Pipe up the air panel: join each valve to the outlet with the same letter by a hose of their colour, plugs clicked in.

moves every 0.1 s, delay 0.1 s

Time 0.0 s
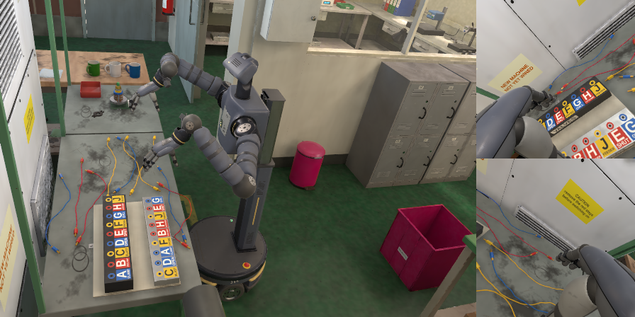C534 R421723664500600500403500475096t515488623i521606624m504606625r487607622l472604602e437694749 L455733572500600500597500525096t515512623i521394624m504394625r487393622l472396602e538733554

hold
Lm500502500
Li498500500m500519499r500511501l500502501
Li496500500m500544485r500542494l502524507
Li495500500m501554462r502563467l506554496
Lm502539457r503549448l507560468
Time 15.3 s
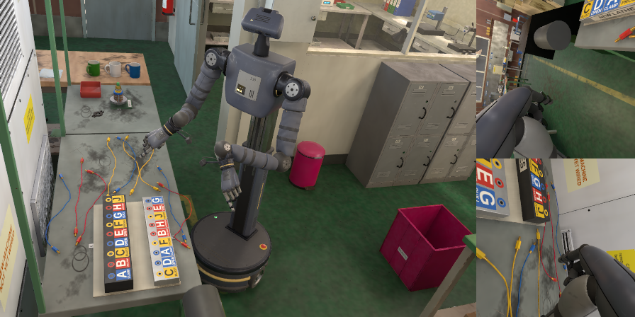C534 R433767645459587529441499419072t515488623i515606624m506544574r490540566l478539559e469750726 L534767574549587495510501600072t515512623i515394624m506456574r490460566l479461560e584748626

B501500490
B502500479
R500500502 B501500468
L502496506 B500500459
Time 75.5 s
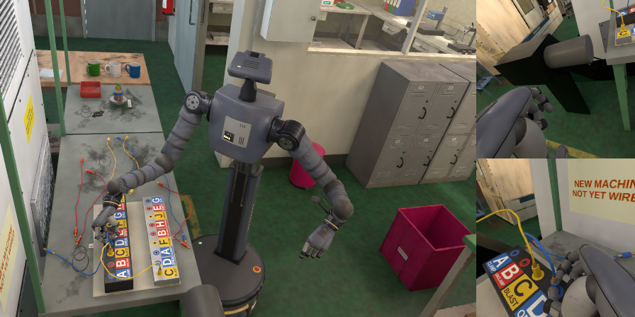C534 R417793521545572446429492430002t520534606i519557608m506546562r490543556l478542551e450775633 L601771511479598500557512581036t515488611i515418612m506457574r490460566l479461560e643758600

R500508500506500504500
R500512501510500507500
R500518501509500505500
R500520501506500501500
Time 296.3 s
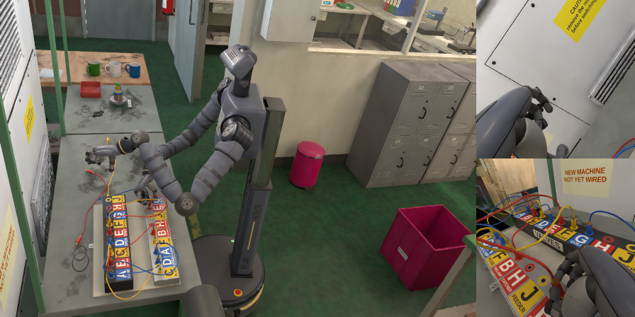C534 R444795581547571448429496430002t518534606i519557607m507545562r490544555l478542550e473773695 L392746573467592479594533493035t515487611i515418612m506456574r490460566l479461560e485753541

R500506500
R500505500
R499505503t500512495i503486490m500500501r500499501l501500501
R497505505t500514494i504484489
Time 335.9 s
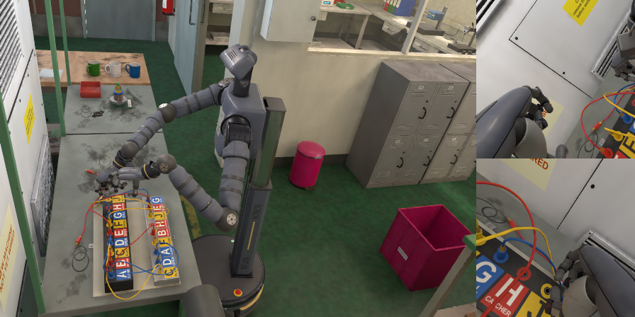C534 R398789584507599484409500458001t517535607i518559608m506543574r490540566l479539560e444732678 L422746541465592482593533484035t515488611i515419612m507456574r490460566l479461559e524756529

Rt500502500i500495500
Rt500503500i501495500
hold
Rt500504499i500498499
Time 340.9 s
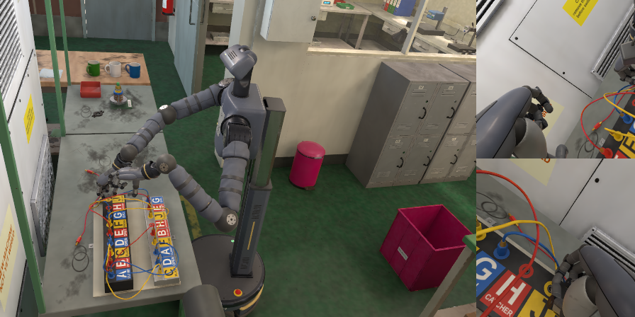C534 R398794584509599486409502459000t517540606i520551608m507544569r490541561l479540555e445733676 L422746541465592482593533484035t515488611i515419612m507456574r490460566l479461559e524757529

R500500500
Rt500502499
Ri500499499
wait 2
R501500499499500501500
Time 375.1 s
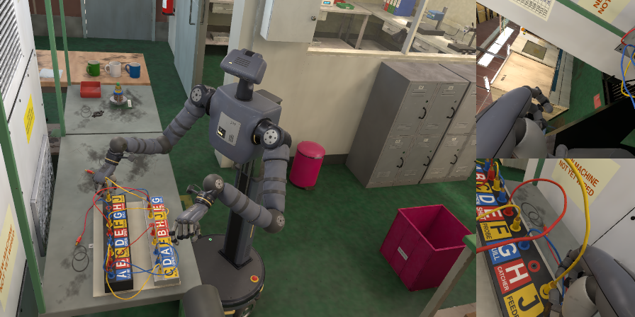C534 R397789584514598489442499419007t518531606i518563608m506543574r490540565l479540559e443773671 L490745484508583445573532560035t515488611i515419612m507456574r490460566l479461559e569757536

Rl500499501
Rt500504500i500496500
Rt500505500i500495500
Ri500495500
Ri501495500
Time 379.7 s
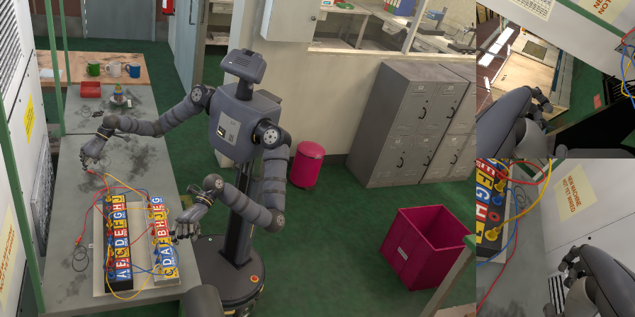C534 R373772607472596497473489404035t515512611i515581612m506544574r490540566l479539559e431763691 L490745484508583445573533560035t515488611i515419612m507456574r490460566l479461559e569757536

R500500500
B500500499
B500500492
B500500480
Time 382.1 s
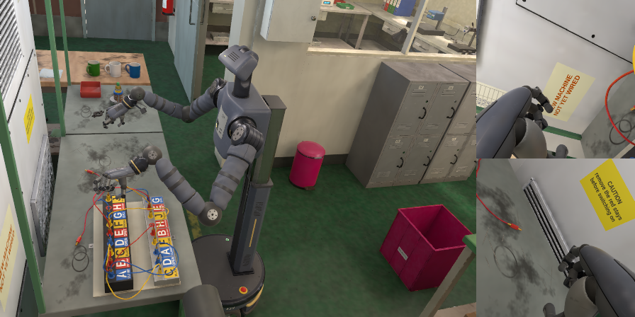C534 R374772696474596511429488431035t515512611i515581612m506544574r490540566l479539559e466763739 L413745531479583448593533515035t515488611i515419612m507456574r490460566l479461559e508757536

R497506489504497502500t501505495i501495495
R492513478508495503500
R489517469510493504500t501504497i501496497
R488519465511491506500t501504499i501496499
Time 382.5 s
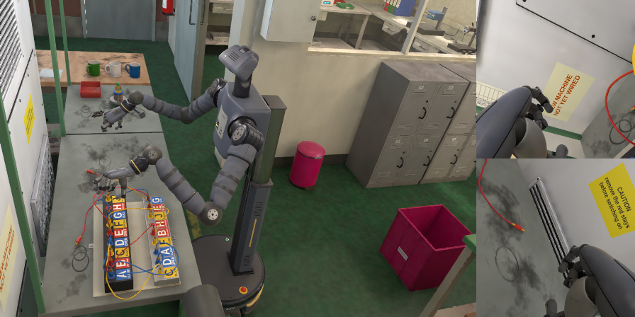C534 R371777688469593518434492425027t516517606i516576608m506544574r490540566l479539559e463764735 L413745531479583448593533515035t515488611i515419612m507456574r490460566l479461559e508757536

R488521463512490507500t501504500i501495499m500500499
R488521463512491508500t500502500i500498500m500499500
R488520464511491508500t500504499i500496499m500500499r500500499l500500499
R488521464511490508500t500500501i500501501m500500501r500500501l500500501
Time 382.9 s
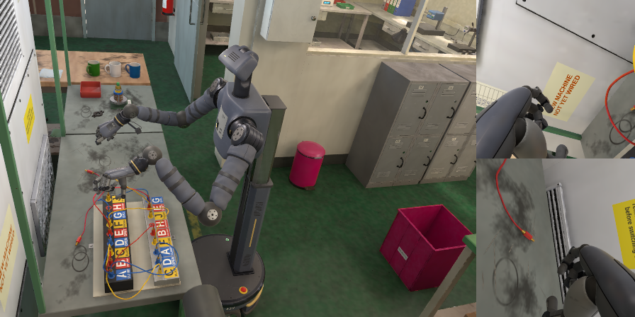C534 R366786672455585528446499416021t516521606i517572607m506543574r490540565l479539559e460766725 L413745531479583448593533515035t515488611i515419612m507456574r490460566l479461559e508757536

R487520464510489509500t500499500r500500501
R488521463510489509500
R488521464510489509500
R489520465509489509500l500500499
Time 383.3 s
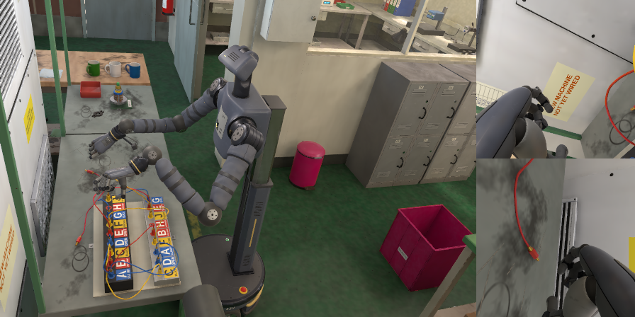C534 R360795656439573532460507409022t516521606i517573608m506544575r490540566l478539560e457767714 L413745531479583448593533515035t515488611i515419612m507456574r490460566l479461559e508757536

R490516472507491508500m500500499
R493512480505494506500
R497506490502497504500
hold
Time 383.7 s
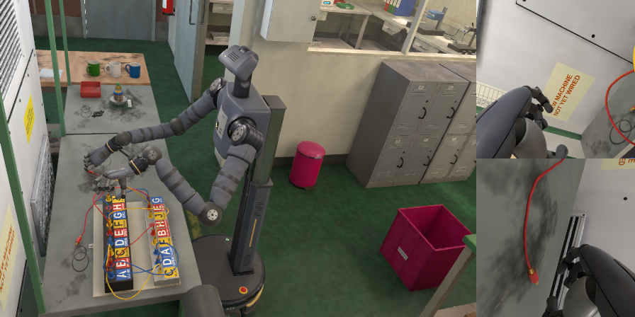C534 R357800647430564531468511406023t516521606i517573608m506544574r490540566l478539559e455767708 L413745531479583448593533515035t515488611i515419612m507456574r490460566l479461559e508757536

hold
R500499501
R500501500t500504501i500495500
R500511501t500505501
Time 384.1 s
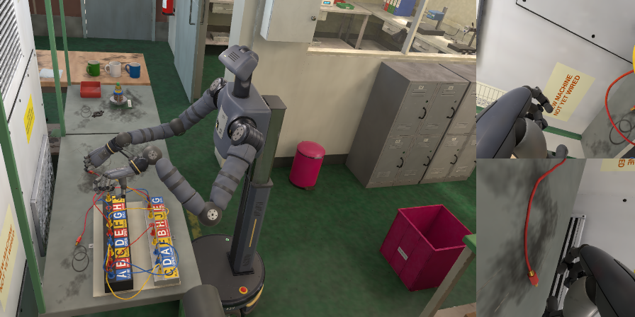C534 R357800647429564530468510406022t516521606i517573608m506544574r490540566l478539559e456767708 L413745531479583448593533515035t515488611i515419612m507456574r490460566l479461559e508757536

R500521501t501504500i501495500
R500521501t501503500i501495500
R500517500500499499500i501495500
R501513500t500502500i500495500
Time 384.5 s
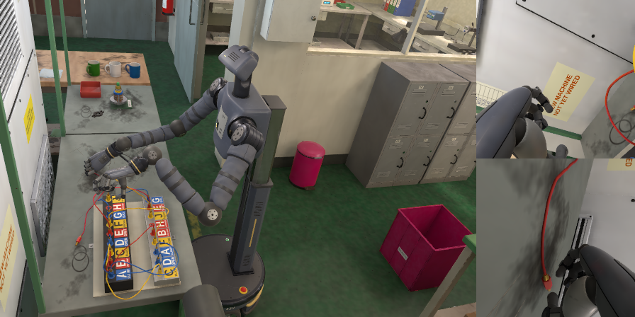C534 R357807647429564530469510406013t517526607i518566608m506544574r490540566l478539559e457768707 L413745531479583448593533515035t515488611i515419612m507456574r490460566l479461559e508757536

R501509500500500500500t500503500i500495500
R501506500t500503500i500495500
R500504500t500504500i501495500
Rt500504500i501495500
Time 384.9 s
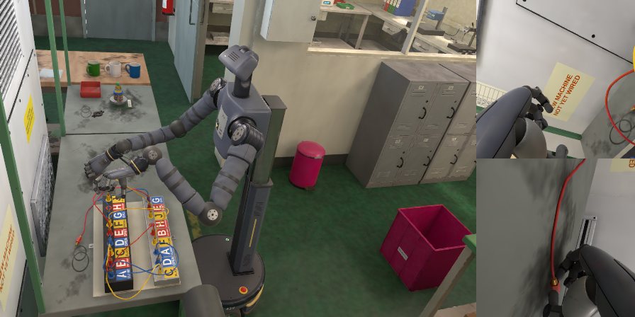C534 R357810646429564530469510405006t517530607i518560608m506544574r490540566l478539559e457768706 L413745531479583448593533515035t515488611i515419612m507456574r490460566l479461559e508757536

R501504502500500500500t500504500i501494500
R502504504495500502500
R502504506489500504500t501508495i502492494m500500499r500500498l501500499
R502504507486500505500t503517489i504484488m500500497r500500497l501500497
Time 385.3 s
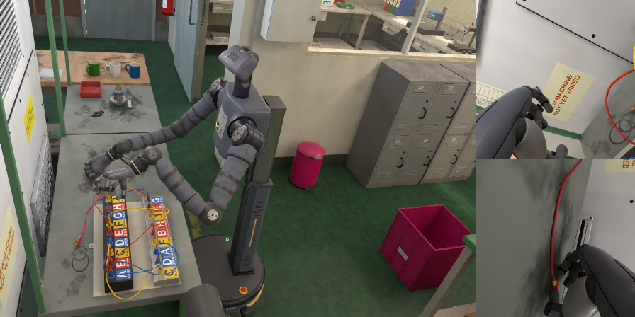C534 R357810646428564526469503405003t517532607i518558609m506544574r490540566l478539559e458769707 L413745531479583448593533515035t515488611i515419612m507456574r490460566l479461559e508757536

R502503507486500505500t504524484i505478482r500500497
R501499505491500503500t504523485m500500497r500500497l501500497
R501497503t503524484i506476482m500500497r500500497
R500498501i505477483m500500497r500500497l500500498
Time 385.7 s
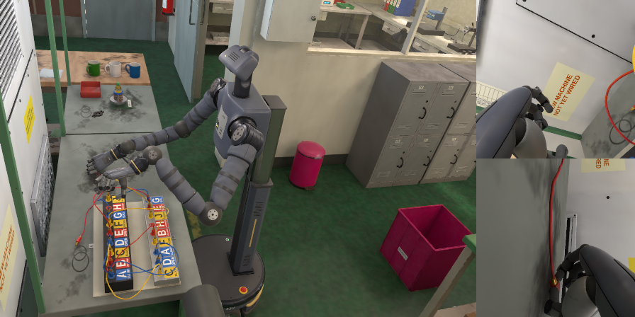C534 R358810648425564515469486406002t518533607i519557608m507544570r490540562l479539556e462771711 L413745531479583448593533515035t515488611i515419612m507456574r490460566l479461559e508757536

Rt501521487i504481487m500500497r500500497l500500498
Rt500516490i503484490m500500497l500500498
Rt500512493i502488493m500500497r500501497l500501498
R500499500501500500500t500509495i501491495
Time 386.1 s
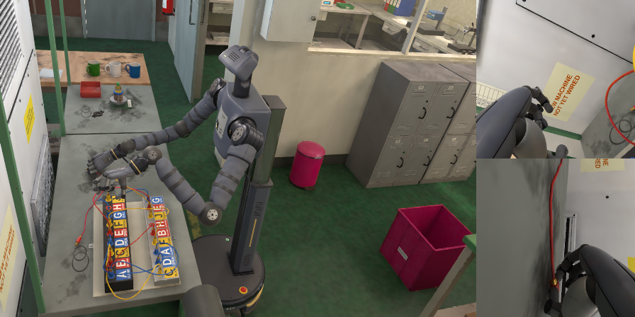C534 R358809648424564515469486406002t518534607i520557608m507544566r490540559l479540553e462771712 L413745531479583448593533515035t515488611i515419612m507456574r490460566l479461559e508757536

R500500500507500497500t500503498i499497498m500500501r500500501l500500501
R500501499514500494500t500499500i499501500m500500502
R499501499515500494500t500498500i500502500
R500501499512500495500t500496501i500503500
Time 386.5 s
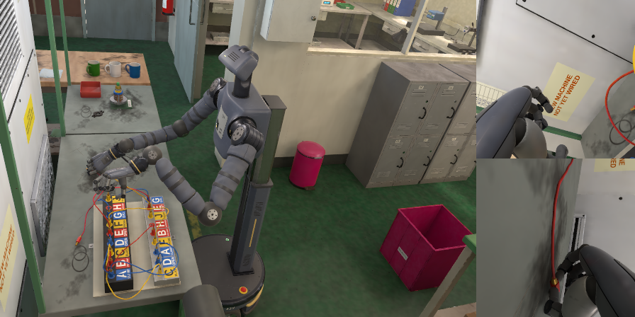C534 R358810648427564524469501405003t518533607i519558609m507544567r490540559l479540554e460770711 L413745531479583448593533515035t515488611i515419612m507456574r490460566l479461559e508757536

R500500500507500497500t501495501i500504499
R500500500t500495500i499507500m500500503r500500502l500500502
Rt499499499i499505500m500500505
Rm500500505r500500502
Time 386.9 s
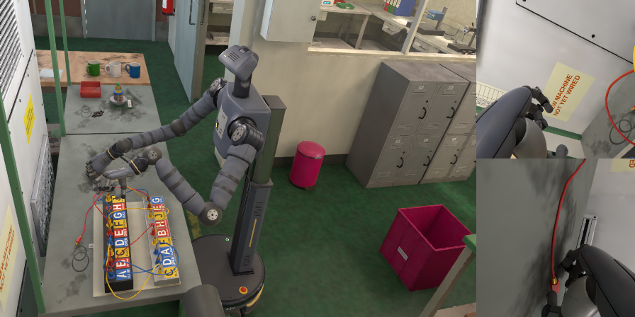C534 R358810648430564530469511405012t518527607i518565608m507544570r490540561l478540555e457768708 L413745531479583448593533515035t515488611i515419612m507456574r490460566l479461559e508757536

Rm500500504r500500502l500500502
Rr500500502
R500501500t500505500i501495500m500500502r500500504l501499504
R500503500
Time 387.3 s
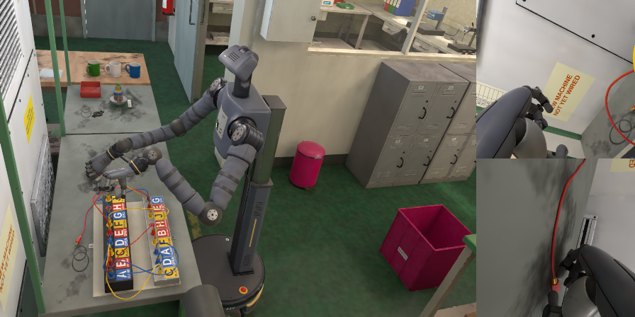C534 R357810648430564530469510405011t517528607i518565608m507543574r490540563l478540557e457768708 L413745531479583448593533515035t515488611i515419612m507456574r490460566l479461559e508757536

R500504500i501494500
Rt500502500i500494500
R501504502500501500500
R501504503494501502500t500498499i500499499
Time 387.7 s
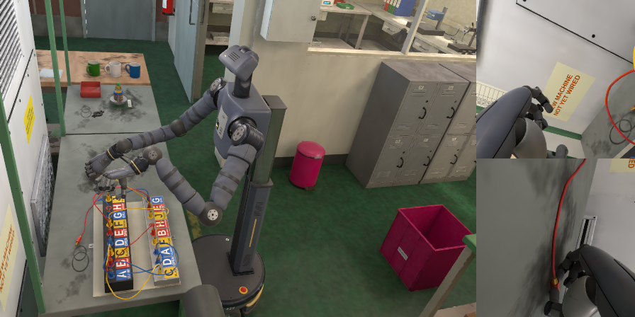C534 R357810648429564530469510405003t517533607i518559609m507543574r490540566l479539560e457768708 L413745531479583448593533515035t515488611i515419612m507456574r490460566l479461559e508757536

R502504505488500504500t501507495i502491494m500500498r500500498l500501498
R502503506486500505500t503517490i504484489m500500497r500500497l500500497
R502501506486500505500t504523486i505479485m500500497l501500497
R502498504491500503500i505480486m500500497r500500497l501500497
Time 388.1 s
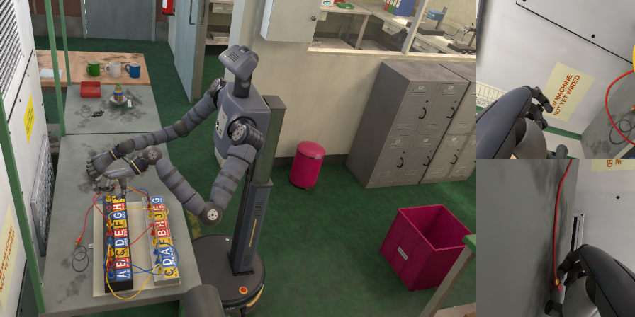C534 R358810649426564519469492405002t517534605i518558607m507543572r490540564l479539558e461770711 L413745531479583448593533515035t515488611i515419612m507456574r490460566l479461559e508757536

R501496502t503523486i505478485m500500497r500500497
Rt503522487i505479487m500500497r500500497l500500498
Rt501518489i504483490m500500497r500500497l500500498
R500499500t500514491i503487492m500500497l500501498
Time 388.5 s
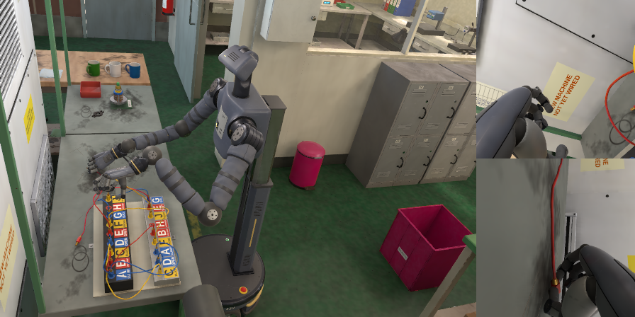C534 R358809650425564516469486406001t519534607i518557608m507544568r491540560l479539555e463771713 L413745531479583448593533515035t515488611i515419612m507456574r490460566l479461559e508757536

Rt499511493i502490494m500500497r500501497l500501498
Rm500500497l500501498
Rt500511493m500500497r499501498
R500492500499500499500
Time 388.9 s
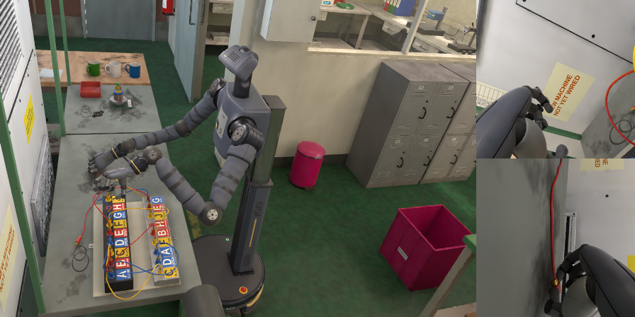C534 R358809650425564516469486406002t518534607i518557608m507544564r491541557l479540552e463771713 L413745531479583448593533515035t515488611i515419612m507456574r490460566l479461559e508757536

R500477500498501495500m500501499r499501499l500501499
R499464500497504491500e490492503
R499457500496507489500t501512493i503488493r500502499
R500457500495509488500t500511494i502489494
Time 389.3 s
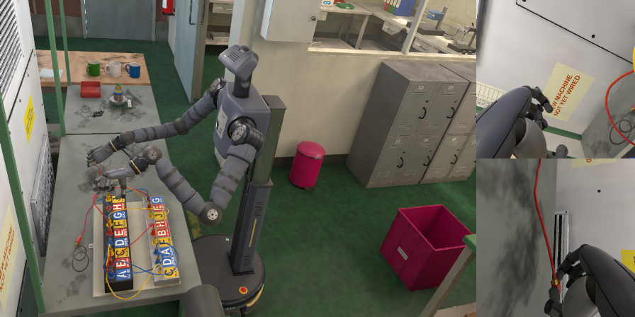C534 R358798650432571516464487408002t518534607i519557608m507544563r490542556l478541551e460769715 L413745531479583448593533515035t515488611i515419612m507456574r490460566l479461559e508757536

R500459500494510488500
R500461500494511488500t501511494
R500462500494511489500
R499467500495510490500
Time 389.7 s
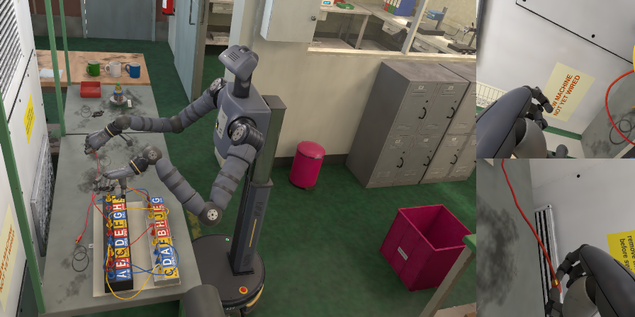C534 R359781650449584519448487416002t517534607i518557608m507545563r490543556l478541551e454765711 L413745531479583448593533515035t515488611i515419612m507456574r490460566l479461559e508757536

R499475501496508492500
R500484500497505496500
hold
hold
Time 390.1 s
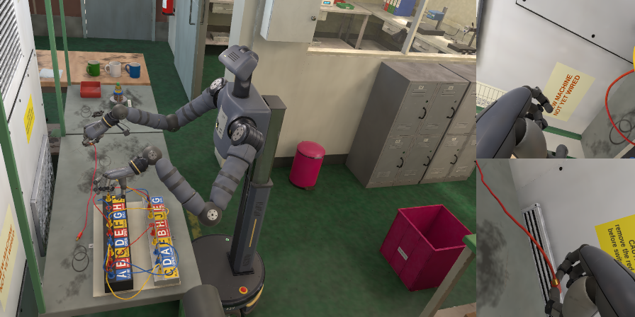C534 R359772650459589519438489422002t517534607i518557608m507545563r490543556l478541551e449761706 L413745531479583448593533515035t515488611i515419612m507456574r490460566l479461559e508757536

R500500501500500500500
hold
hold
B500500493
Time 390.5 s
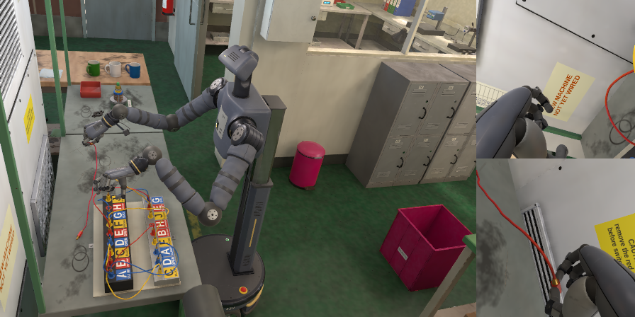C534 R359772650459589519438489422002t517534607i518557608m507545563r490543556l478541551e449761706 L413745531479583448593533515035t515488611i515419612m507456574r490460566l479461559e508757536

B500500481
B500500466
R500500502 L499499503 B500500452
R500500503 B500500441
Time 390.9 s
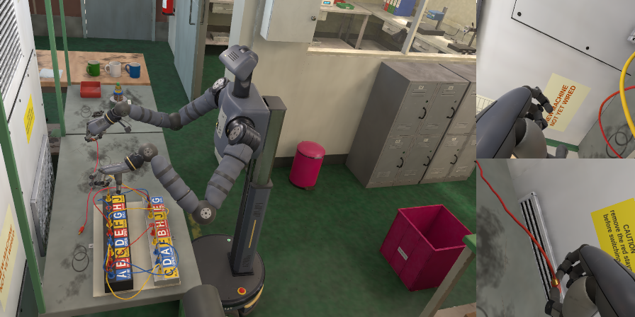C534 R359772662461589522433489427002t517534607i518557608m507545563r490543556l478541551e452761711 L405746540476583450594533509035t515488611i515419612m507456574r490460566l479461559e502757538

R500500503 B500500434
L500500501 B500500430
L500500501 B500500428
B500500430
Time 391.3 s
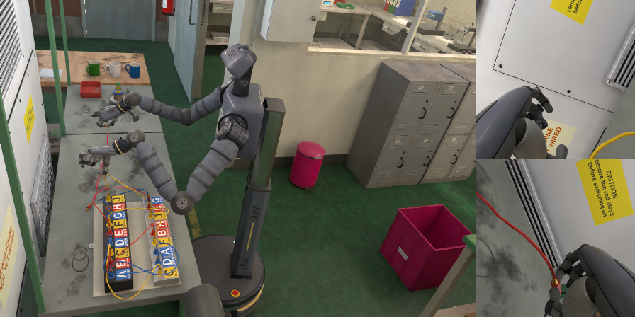C534 R367772705467589531418489444002t517534607i518557608m507545563r490543556l478541551e470761731 L383745575465583457594533487035t515488611i515419612m507456574r490460566l479461559e475757551

B500500435
B500500442
B500500452
L501500498 B500500465
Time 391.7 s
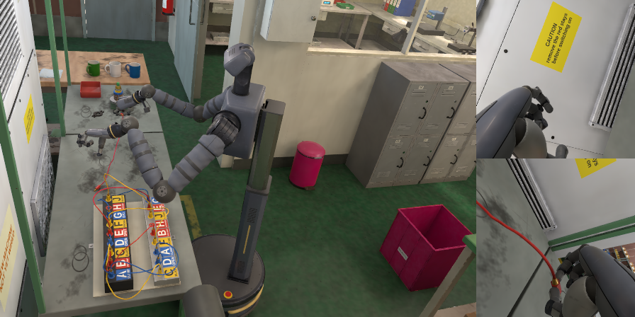C534 R380772735473589536409488460002t517534607i518557608m507545563r490543556l478541551e486761742 L372745604458583464590532470035t515488611i515419612m507456574r490460566l479461559e458757564

R500499498 B500500480
L500500497
R499500497 L500500497
hold
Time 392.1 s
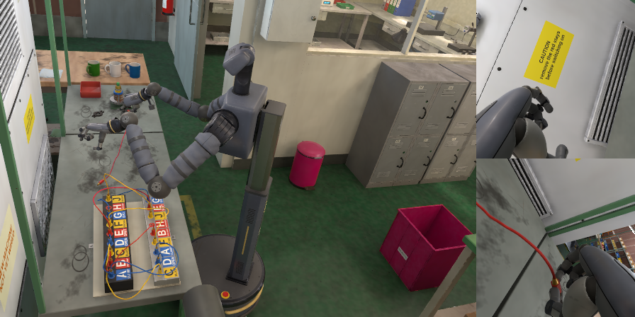C534 R383772740474589537408488463002t517534607i518557608m507545563r490543556l478541551e489761744 L370745610456583465589532467035t515488611i515419612m507456574r490460566l479461559e455757567

hold
hold
hold
R511517499499501497500 L503515511496497498500t500499498i500502497
